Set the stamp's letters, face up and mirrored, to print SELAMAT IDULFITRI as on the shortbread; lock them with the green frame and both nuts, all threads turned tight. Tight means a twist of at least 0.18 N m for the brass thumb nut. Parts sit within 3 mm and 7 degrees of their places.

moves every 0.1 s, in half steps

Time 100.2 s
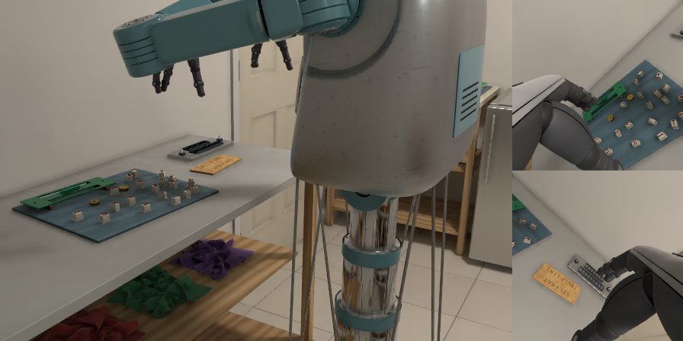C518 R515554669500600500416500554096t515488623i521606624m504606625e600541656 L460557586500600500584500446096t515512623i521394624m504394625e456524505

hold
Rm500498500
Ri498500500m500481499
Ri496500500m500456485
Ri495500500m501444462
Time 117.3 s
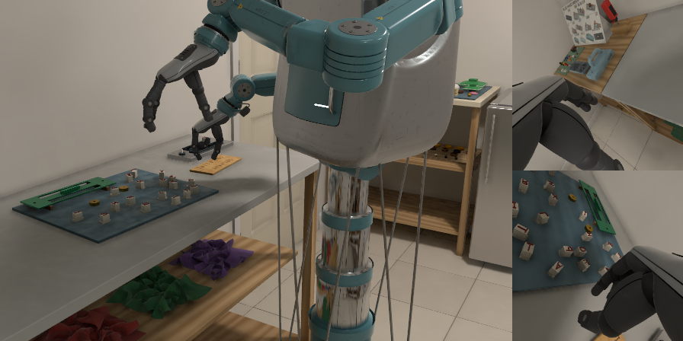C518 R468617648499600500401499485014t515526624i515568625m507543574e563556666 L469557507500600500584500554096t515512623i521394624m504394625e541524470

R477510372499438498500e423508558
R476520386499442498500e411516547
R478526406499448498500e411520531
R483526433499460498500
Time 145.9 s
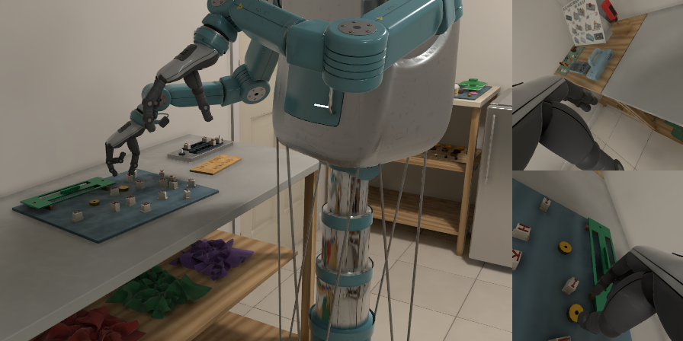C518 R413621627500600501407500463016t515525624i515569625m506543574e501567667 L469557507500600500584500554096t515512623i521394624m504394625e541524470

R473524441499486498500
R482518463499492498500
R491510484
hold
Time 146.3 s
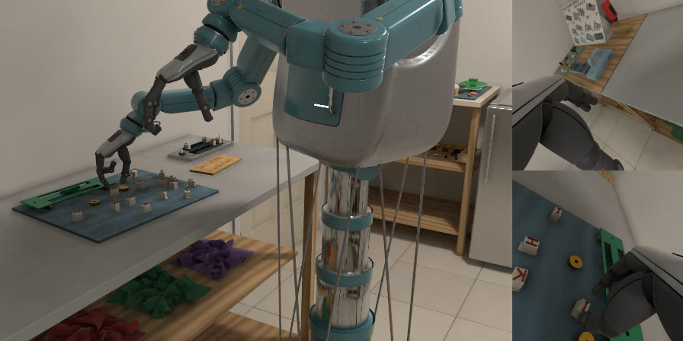C518 R409625618501600500410501457016t515525624i515569625m506543574e494568661 L469557508500600500584500554096t515512623i521394624m504394625e541524470

hold
hold
R500518500500498500500t500502500i500498500
R497532500500496503500t500504500i500496500
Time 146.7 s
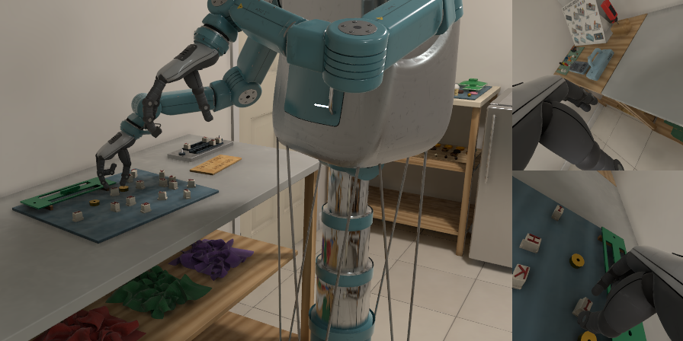C518 R409627618500600500410500456015t516526624i515568625m506543574e494568661 L469557508500600500584500554096t515512623i521394624m504394625e541524470

R497526500498496501500
R500512500t499504500i500496500
Ri500496500
Rt500503500i501496500
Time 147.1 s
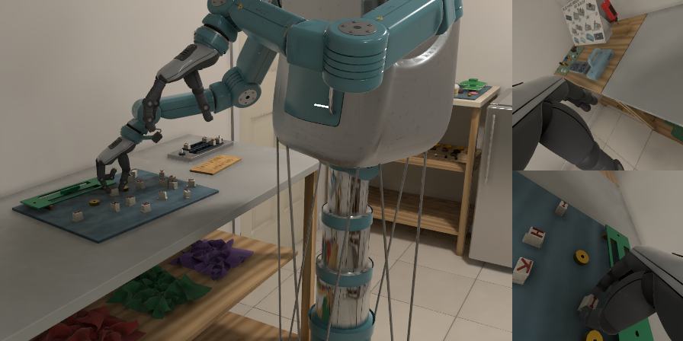C518 R409629618500600500411500455008t515530624i515563625m506543574e494568660 L469557508500600500584500554096t515512623i521394624m504394625e541524470

Rt500503500i500496500
Rt500499500i500499500
R500496500t500503499i500496499m500500499
R500472500t501508497i501492497m500500497
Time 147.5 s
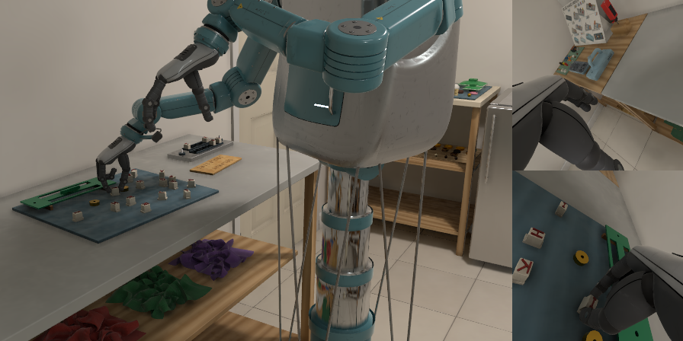C518 R409629618500600500411500455007t515530624i515562625m506543574e494568660 L469557507500600500584500554096t515512623i521394624m504394625e541524470

R500448503t502513496i502488496
R506450513501504502500t501512497m500500497
R513464528501508502500m500500497
R524476550503514503500m500500497e540500529
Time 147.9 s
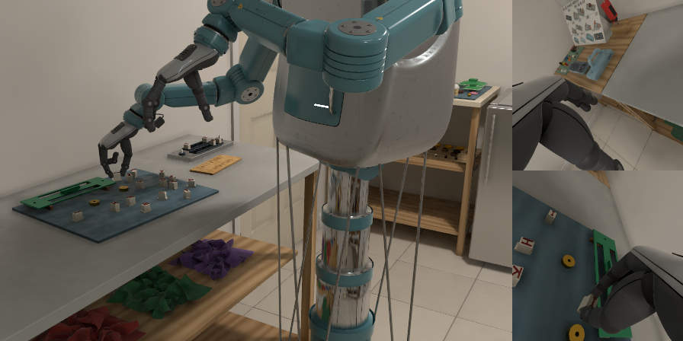C518 R411619622499600501409499459005t515532624i516561625m507544570e496567665 L469557507500600500584500554096t515512623i521394624m504394625e541524470

R535484575503520503500m500500497e558500534
R545492593504526505500m500500497
R550498605504528505500
R553500608504530505500m500500497
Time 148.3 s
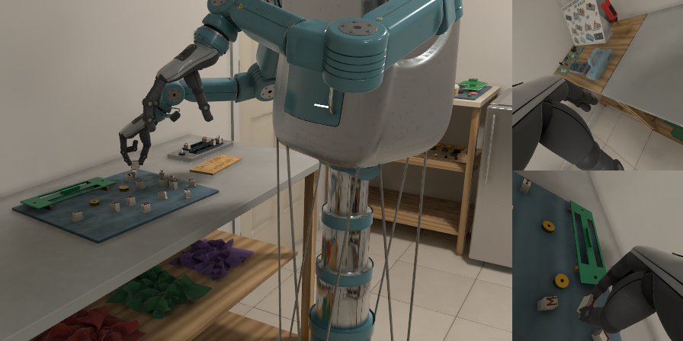C518 R421617643496600504403497477005t515532624i516561625m507544567e511566673 L469557508500600500584500554096t515512623i521394624m504394625e541524470

R551500609505530506500
R551500609507530505500m500500497
R551502609505530503500
R551502609505530503500
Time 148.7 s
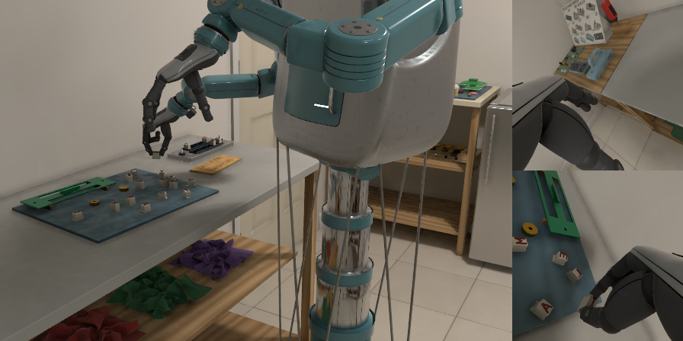C518 R432617667493599508400494499005t515532624i516561625m507544564e528564677 L469557507500600500584500554096t515512623i521394624m504394625e541524470

R553500608507530502500m500501499
R553500608507530502500
R551502609508530503500
R551502609508530503500
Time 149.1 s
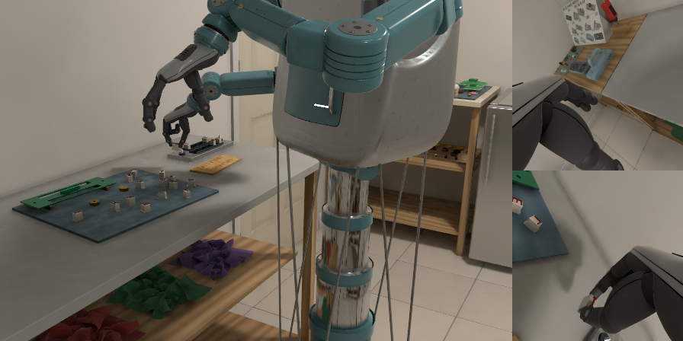C518 R443617691494599515403491521006t515532624i516561625m507545563e540561677 L469557507500600500584500554096t515512623i521394624m504394625e541524470

R551500609507530502500
R551500609507530502500
R551502606507530502500
R545504596506528500500
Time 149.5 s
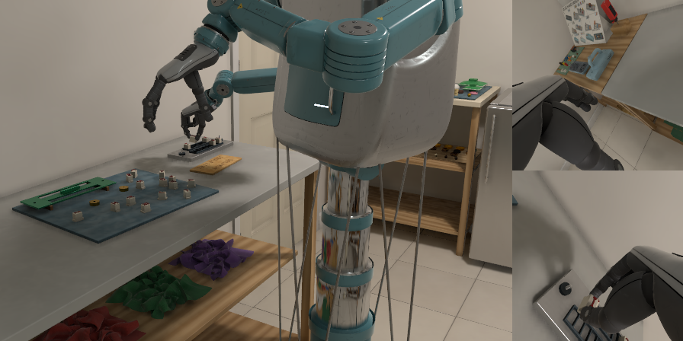C518 R454617714496598520410488542006t515532624i516561625m507545563e546559676 L469557508500600500584500554096t515512623i521394624m504394625e541524470

R539508583506522500500
R527512559506516500500
R517516535504510499500
R507510515
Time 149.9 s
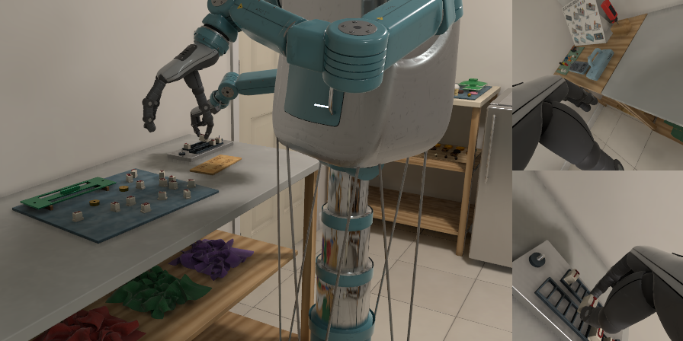C518 R460620726499597523415487550006t515532624i516561625m507545563e546559676 L469557508500600500584500554096t515512623i521394624m504394625e541524470

R501504504
hold
hold
R499514498503500503500
R500528500505500506500
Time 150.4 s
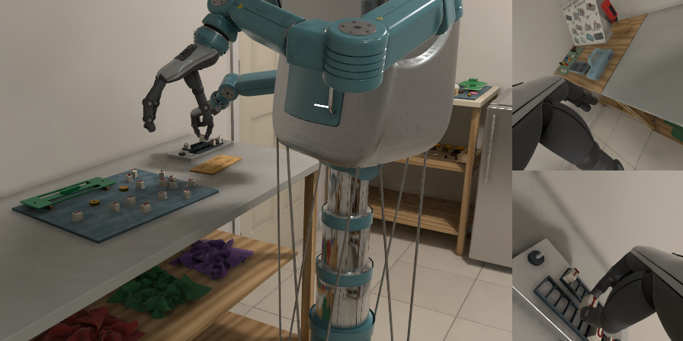C518 R459620726498597523415486550006t515532624i516561625m507545563e546560675 L469557508500600500584500554096t515512623i521394624m504394625e541524470

R501528502
R500522503
R500514503
R500508500
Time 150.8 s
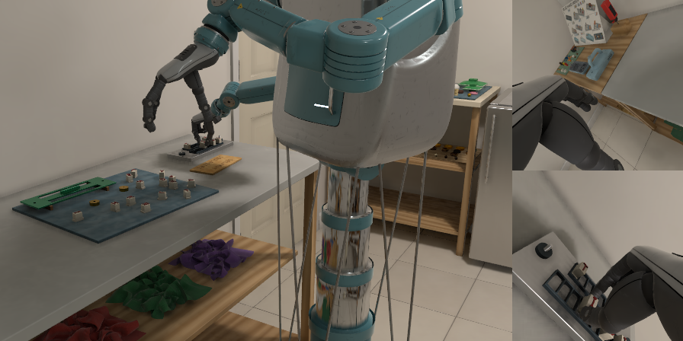C518 R459626726496597525415483550006t515532624i516561625m507545563e545562673 L469557508500600500584500554096t515512623i521394624m504394625e541524470

R503504492
R507502486497500500500
R505504493487502500500
R502506506476500500500
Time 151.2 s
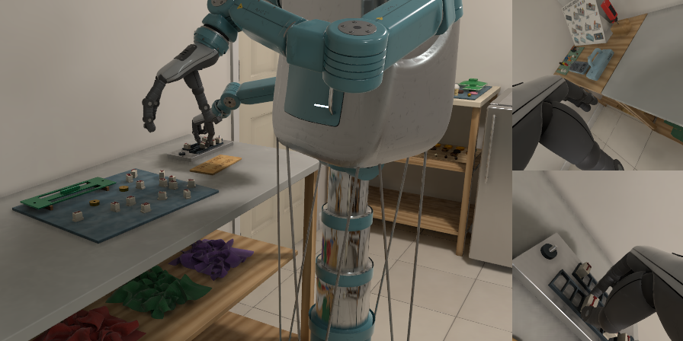C518 R460627725496597524415484550006t514533624i515562625m507545563e545561674 L469557508500600500584500554096t515512623i521394624m504394625e541524470

R500508513469500498500
R500508516469500498500
R499504511480500498500
R498502504
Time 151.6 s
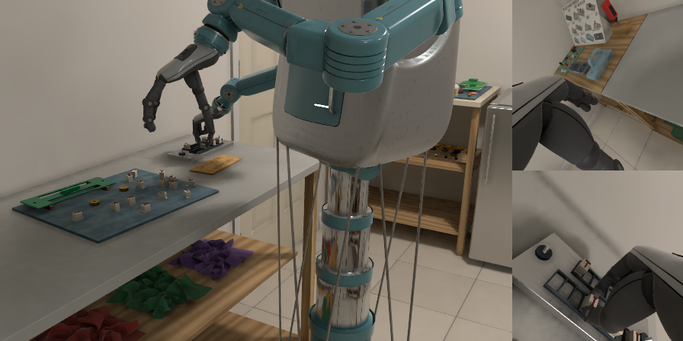C518 R460628727497600504415495553005t515533624i515561625m507545563e542552685 L469557508500600500584500554096t515512623i521394624m504394625e541524470

hold
hold
Rt502508498i502491498
R500500500t500503499i500497499
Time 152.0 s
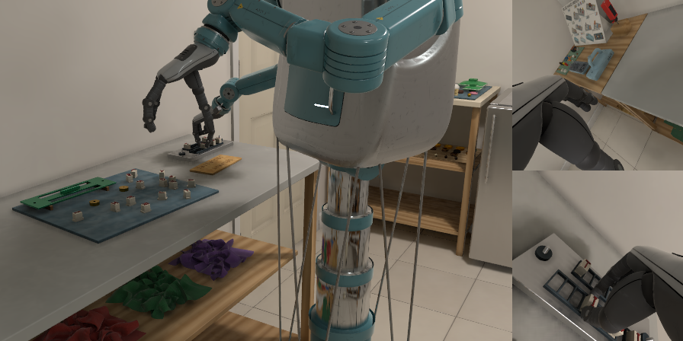C518 R460628727497600502415496553006t515533624i516561625m507545563e542552685 L469557507500600500584500554096t515512623i521394624m504394625e541524470

Rt500499500i500501500
Rt500499500
Rt500498500i500502500
R498496501t500498500i500502500
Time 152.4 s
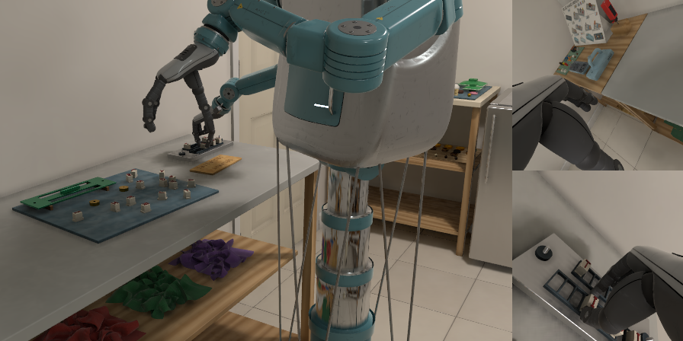C518 R460628727497600502415496553008t515531624i516563625m507545563e542552685 L469557507500600500584500554096t515512623i521394624m504394625e541524470

R498476501t500496500i500504500
R500456497i500503500m500500502
R500456484m500499506
R501466467t501498500m500498507
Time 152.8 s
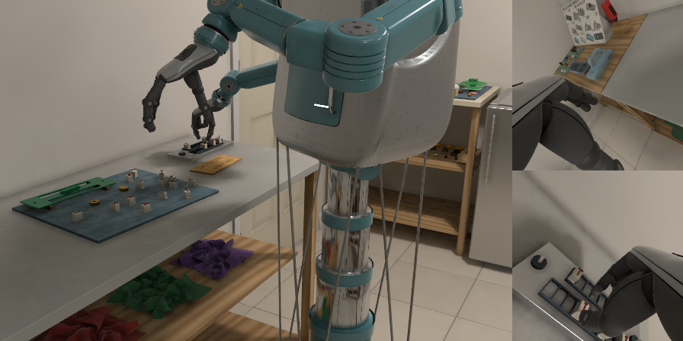C518 R460621725497600503415496553013t514527624i515567625m507544565e545550685 L469557508500600500584500554096t515512623i521394624m504394625e541524470

R499478438497502500500i500501500m500499507
R497486410499504498500m500499504
R496494388499504498500
R497498374499506498500m499500502
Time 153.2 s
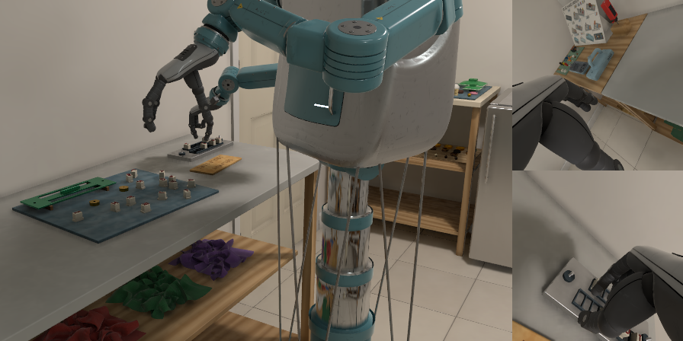C518 R459617708498600502416497555014t515526624i515568625m507543572e551556677 L469557508500600500584500554096t515512623i521394624m504394625e541524470

R497500371500508500500e516542436
R496500369500510500500e509522461
R496500369499510498500m500501501e497510487
R497502371499512498500m500501501e482510500
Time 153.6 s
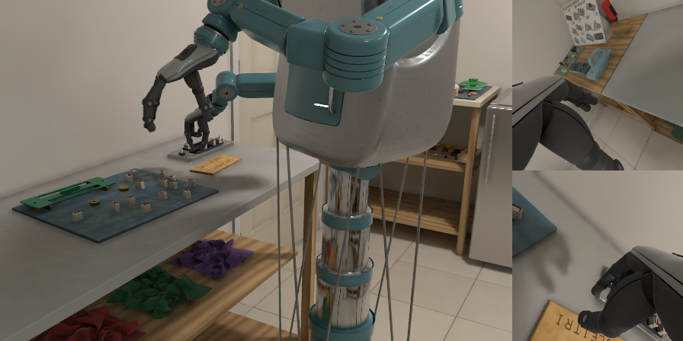C518 R459617683498600502420497560014t515526624i516568625m506543573e552562667 L469557507500600500584500554096t515512623i521394624m504394625e541524470

R497502371497516500500e466516503
R499500369497520500500e453528491
R496500369499522498500e441540471
R496502369497524497500e430546455
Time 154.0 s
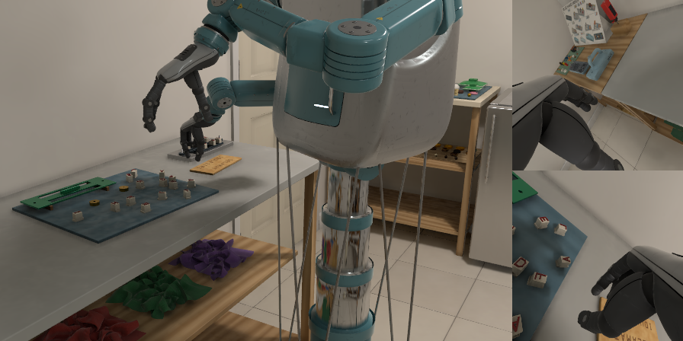C518 R458617651498600502430498571015t515526624i516568625m506544574e543568664 L469557508500600500584500554096t515512623i521394624m504394625e541524470

R497506371497528497500e422546443
R499512375499530498500e431546419
R499518385499530498500e451540400
R499524401499528498500e467528399
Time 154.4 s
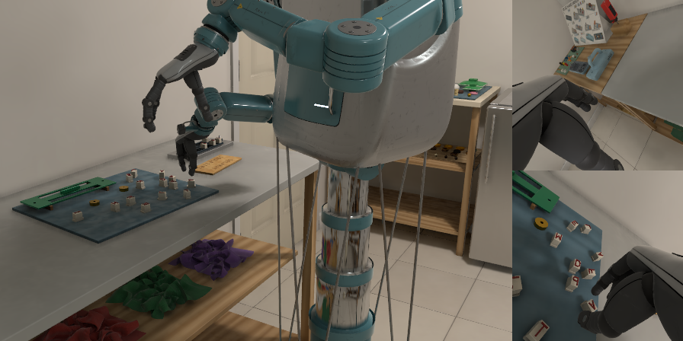C518 R458620624499600501447499585015t515526624i516568625m506544574e529578648 L469557508500600500584500554096t515512623i521394624m504394625e541524470

R500524429499520498500
R501522457499512498500
R499514480
hold
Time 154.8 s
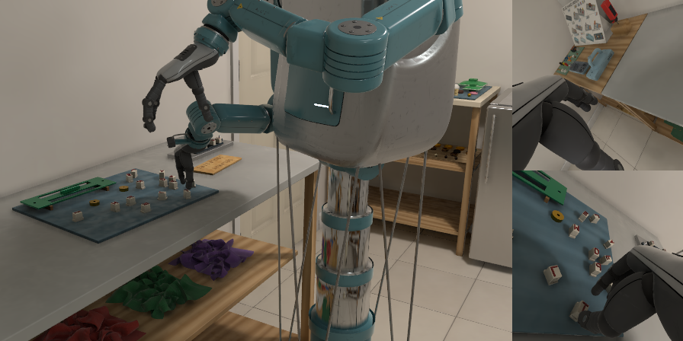C518 R458624613500600501456499590015t515526624i516568625m506544574e526580636 L469557508500600500584500554096t515512623i521394624m504394625e541524470

R500500500498500501500
hold
hold
R503520503499498498500t500501500i500498500
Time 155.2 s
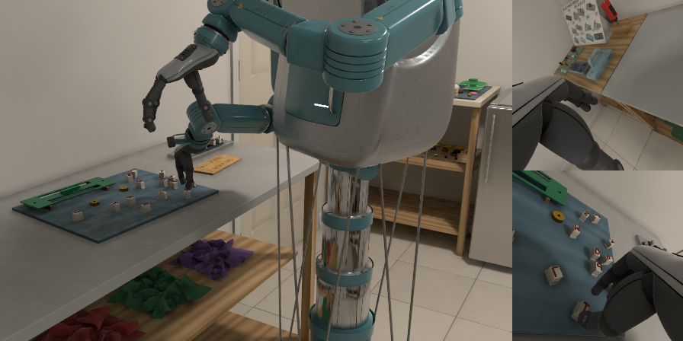C518 R458624613499600500456500590015t515526624i516568625m506544574e526580636 L469557508500600500584500554096t515512623i521394624m504394625e541524470

R504538505500496497500t500503500i500495500
R504530505
R501512502t500503501i500495500
Rt500503501i500495500
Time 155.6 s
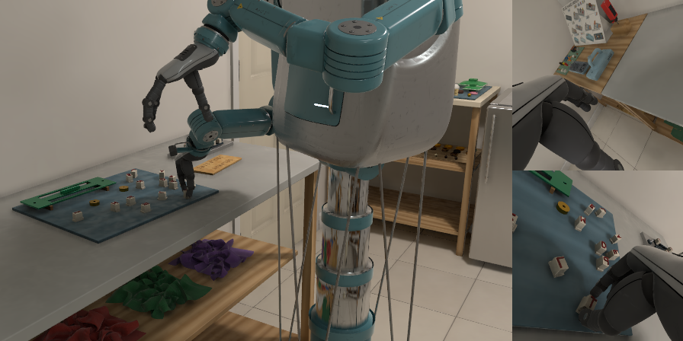C518 R458629614501600500455500589010t515529624i516564625m506544574e527580637 L469557508500600500584500554096t515512623i521394624m504394625e541524470

Rt500503500i500495500
Rt500505500i500495500
Rt500504499i500497499
R500496500t500508498i501493498m500500498
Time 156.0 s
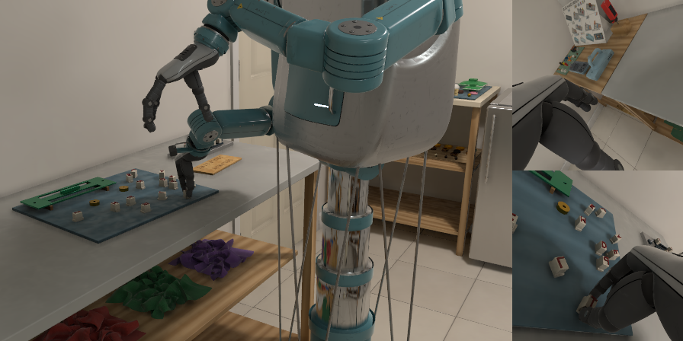C518 R458629614501600500455500589007t515530625i515561626m506544574e527580636 L469557508500600500584500554096t515512623i521394624m504394625e541524470

R500472500t501512496i502489496m500500497
R501450502t501513496i502487496
R501458504500498500500t501514496i502485495m500500497
R500476516502496499500i502486495m500500497
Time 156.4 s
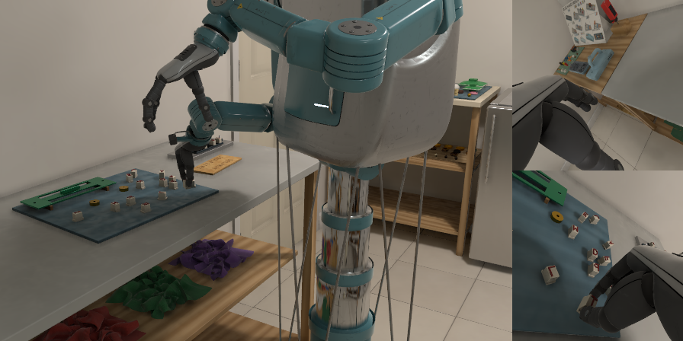C518 R458623614500600500454500589005t515532624i516560626m506544571e527580637 L469557507500600500584500554096t515512623i521394624m504394625e541524470

R500478540504490499500m500500497e499494543
R499474567506484498500m500500497
R498482599506478498500
R498494620506474498500m500500497
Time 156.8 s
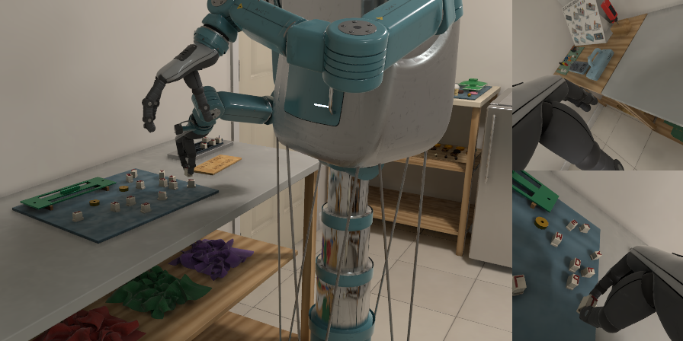C518 R458617628502600504445498583006t515531624i516560625m506544568e529577650 L469557507500600500584500554096t515512623i521394624m504394625e541524470

R500500629507474496500e532448615
R500500629509476498500m500500497e531438610
R498500628507478499500e533432598
R498500628507480499500m500501497e533428585
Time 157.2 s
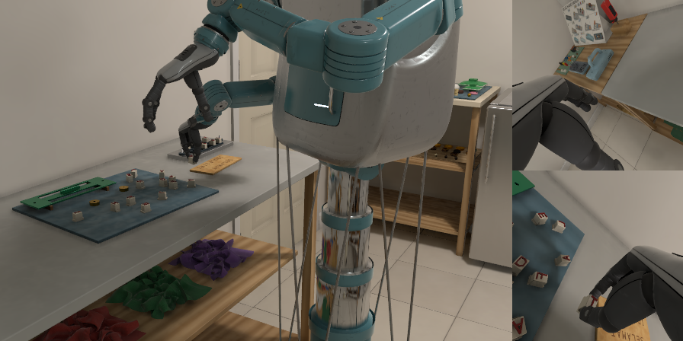C518 R458618653502600509431495573006t515531624i516560625m506544565e536564674 L469557508500600500584500554096t515512623i521394624m504394625e541524470

R500500629507482499500e530424575
R500500629508484501500e525424563
R500500629508486501500e522432550
R498500628508486501500e528458523
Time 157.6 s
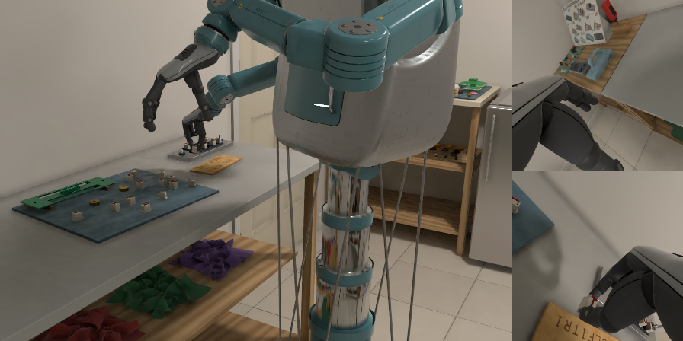C518 R458618685501599515422492562006t515531624i516560625m506545563e542548688 L469557508500600500584500554096t515512623i521394624m504394625e541524470

R498498628508486501500e534488497
R500498626508488501500e528506484
R501502615508490501500e512504492
R499508598506492500500e496500501
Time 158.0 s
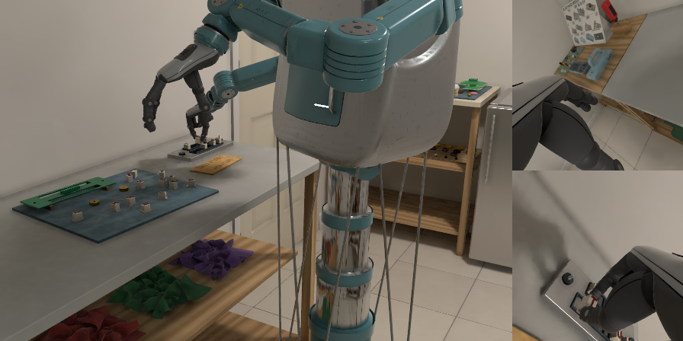C518 R458617709500598520417489554006t515531624i516560625m506545562e547547687 L469557507500600500584500554096t515512623i521394624m504394625e541524470

R499512569506496500500e493506498
R499516543504498502500e492510497
R501512520e495508497
hold
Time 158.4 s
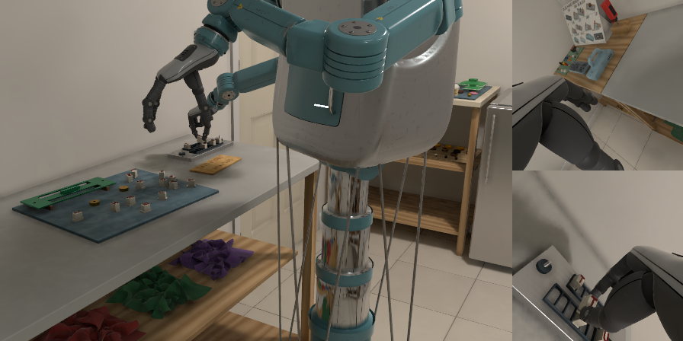C518 R458620723499597523415487551006t515531624i516560625m506545562e545548687 L469557507500600500584500554096t515512623i521394624m504394625e541524470

hold
hold
hold
R499514498
R497528500501498502500
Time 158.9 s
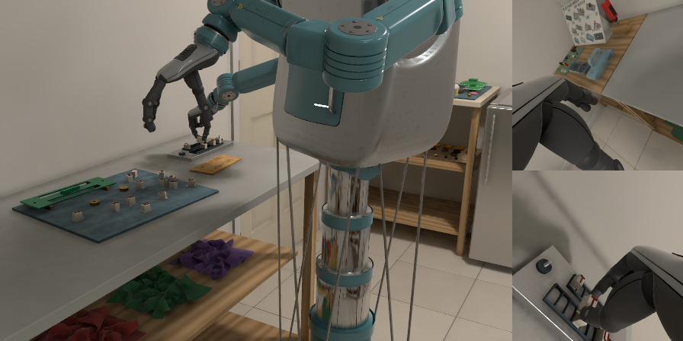C518 R457621722499597523415487551006t515531624i516560625m506545562e545548687 L469557507500600500584500554096t515512623i521394624m504394625e541524470

R498530501
R498524501
R500514503
R500508500
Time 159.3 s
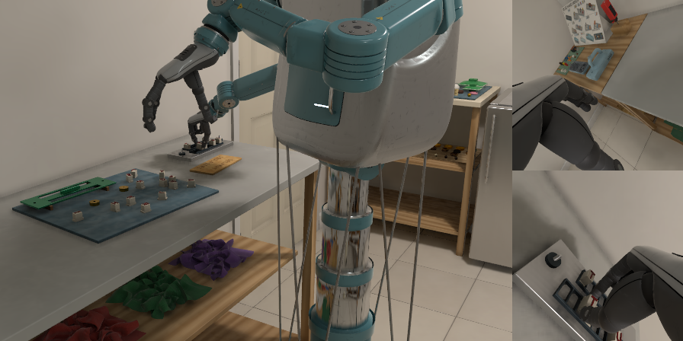C518 R457626723498597524415486550006t515531624i516560625m506545562e543552685 L469557508500600500584500554096t515512623i521394624m504394625e541524470

R503502492
R507502486497500500500
R506504495489500499500
R504506505477500498500
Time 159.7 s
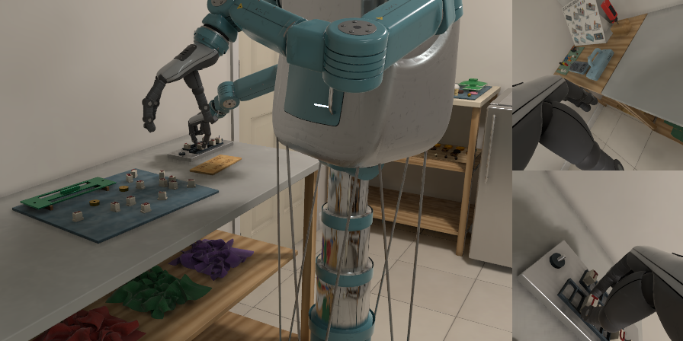C518 R458627722498598521415487551005t514533624i515561626m506545562e544551685 L469557508500600500584500554096t515512623i521394624m504394625e541524470

R502508512469500498500
R499510514466500497500
R499508511
R498502504492502499500
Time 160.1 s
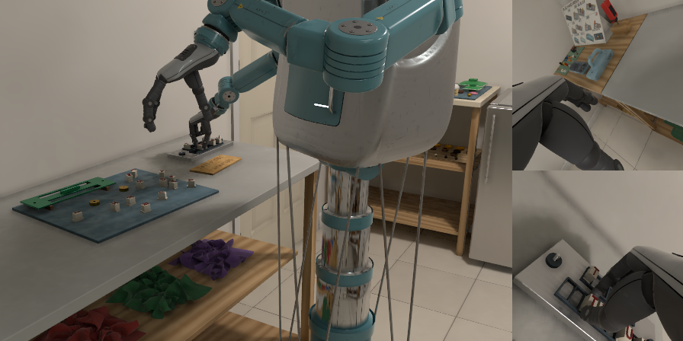C518 R458628723499600502415498552006t515532624i515561626m506545562e537540694 L469557508500600500584500554096t515512623i521394624m504394625e541524470

hold
R500502500500500500500
hold
hold
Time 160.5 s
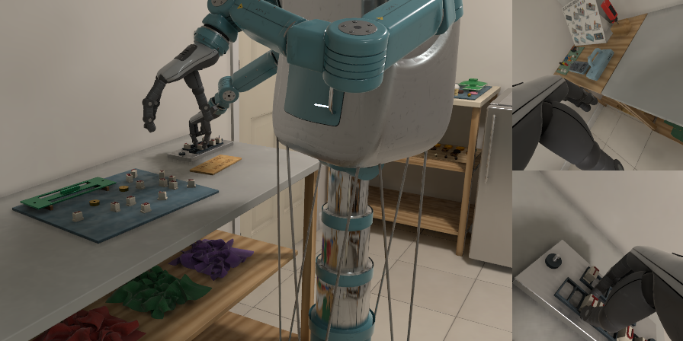C518 R458628723499600500415499552006t515532624i515561625m506545562e537540695 L469557507500600500584500554096t515512623i521394624m504394625e541524470

Rt502510497i502489497
R500500500t501503499i501496499
Rt500499500i500501500
Rt500499500
